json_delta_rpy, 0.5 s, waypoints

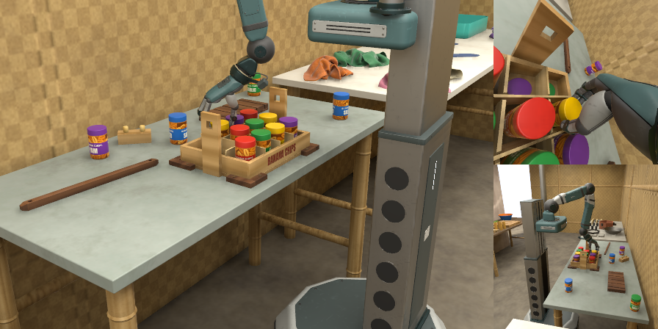R 397 194 98, 12 -13 -98, 74 68 0, 47, tips 15 16 124, 21 77 125, 4 77 125. Base. Camera -485 1410 572, 51 -78 -37, -84 -54 -1

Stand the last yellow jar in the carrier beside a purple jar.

{"arm": {"position": {"x": -0.3, "y": 0.2, "z": -1.8}, "rotation": {"roll": 0.0, "pitch": -0.1, "yaw": 0.0}, "grip": 0.48, "thumb": {"thumb_x": -0.1, "thumb_y": -1.1, "thumb_z": -0.1}, "index": {"index_x": -0.1, "index_y": 1.0, "index_z": 0.0}, "middle": {"middle_x": 0.0, "middle_y": 1.0, "middle_z": -0.1}}}
